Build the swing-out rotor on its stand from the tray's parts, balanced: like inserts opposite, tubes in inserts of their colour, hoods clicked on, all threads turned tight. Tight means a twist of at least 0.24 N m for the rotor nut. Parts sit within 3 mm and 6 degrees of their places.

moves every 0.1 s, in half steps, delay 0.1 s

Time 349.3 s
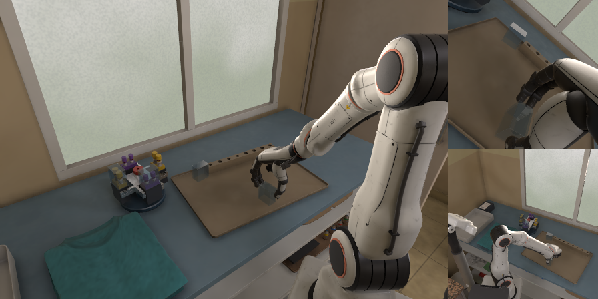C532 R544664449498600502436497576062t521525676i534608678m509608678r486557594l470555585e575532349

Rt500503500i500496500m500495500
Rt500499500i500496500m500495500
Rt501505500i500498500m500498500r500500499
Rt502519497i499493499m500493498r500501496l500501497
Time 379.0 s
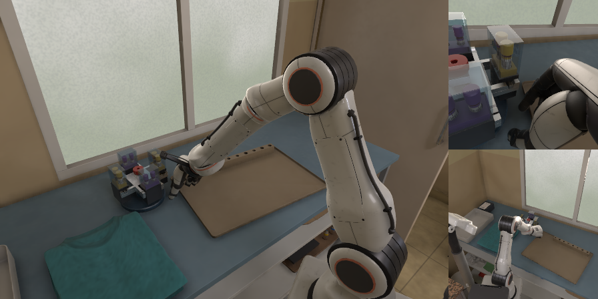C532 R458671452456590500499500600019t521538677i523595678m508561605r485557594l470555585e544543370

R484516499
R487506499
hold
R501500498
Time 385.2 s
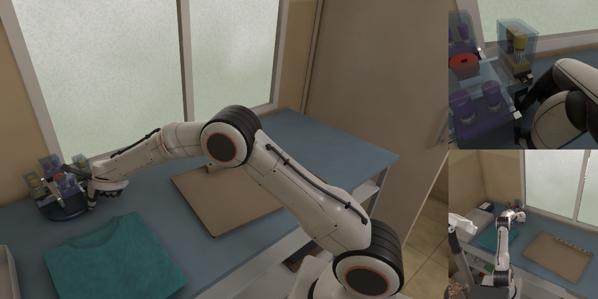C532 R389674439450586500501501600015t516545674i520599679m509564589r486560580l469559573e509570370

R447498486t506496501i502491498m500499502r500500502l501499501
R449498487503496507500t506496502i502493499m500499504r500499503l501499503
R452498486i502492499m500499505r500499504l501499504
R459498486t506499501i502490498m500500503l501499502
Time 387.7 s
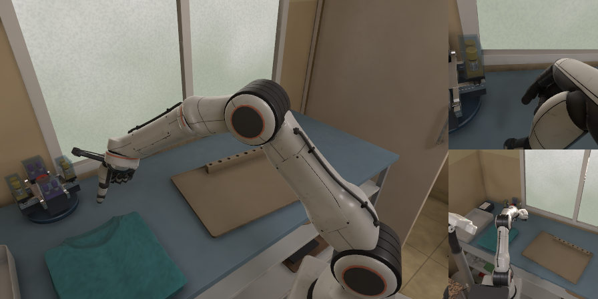C532 R404658439459591496488499599049t521518677i521615678m509562605r486557594l470555585e522555368

R556430497502482478500
R554430496502484478500
R552432497503484480500
R547438496502484482500
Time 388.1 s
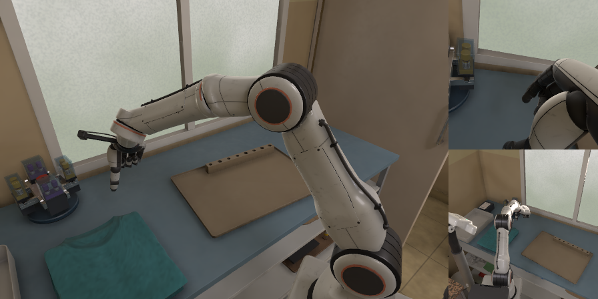C532 R417643439474596495476499597053t521516677i522618678m509562605r486557594l470555585e532547365

R540448497502486485500
R528462496503490488500
R518476497501494491500
R510486499
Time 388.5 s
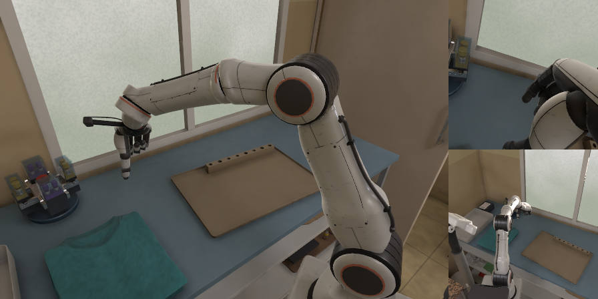C532 R426632438485599496466499594053t521516677i522618678m509562605r486557594l470555585e538543362

hold
hold
R503498499
hold
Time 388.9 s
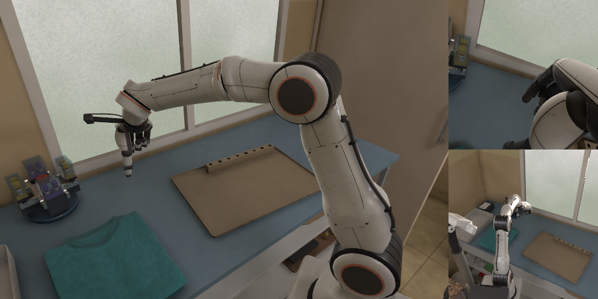C532 R427631438487599495466500594053t521516677i522618678m509562605r486557594l470555585e539542362

hold
hold
hold
hold
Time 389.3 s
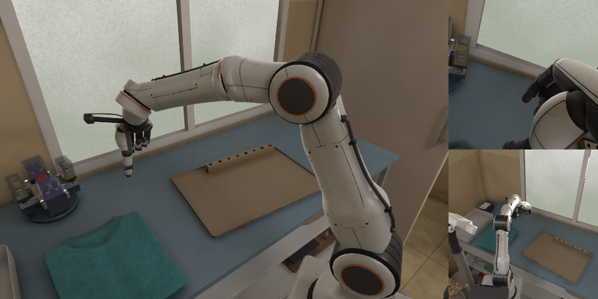C532 R427631438487599495466500594053t521516677i522618678m509562605r486557594l470555585e539542362

hold
hold
hold
hold
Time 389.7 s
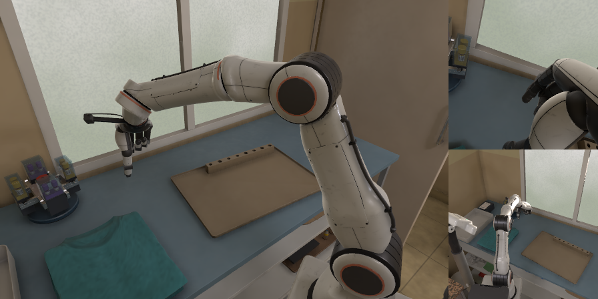C532 R427631438487599495466500594053t521516677i522618678m509562605r486557594l470555585e539542362

done
